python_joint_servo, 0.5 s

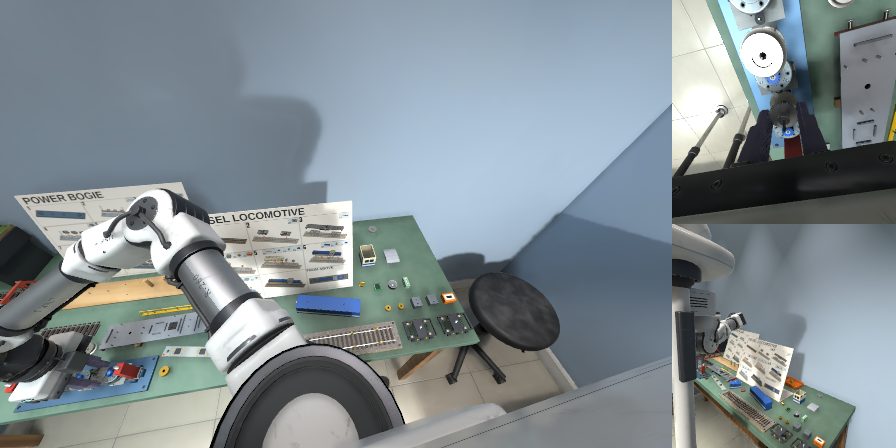R joints -26 100 -113 87 -76 72 22, 472 496 59, -1 -8 -100, 100 -8 0, 28. Torso joints 683. Base. Camera 247 -19 674, 66 -16 -73, -23 -97 0
arm.servo_j([-0.446, 1.743, -1.976, 1.522, -1.328, 1.251, 0.393])
arm.gripper.move(0.028)
torso.move(0.683)
base.move(0.000, 0.000, 0.000)

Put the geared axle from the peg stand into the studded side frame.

arm.servo_j([-0.447, 1.741, -1.979, 1.522, -1.329, 1.248, 0.401])
arm.gripper.move(0.039)
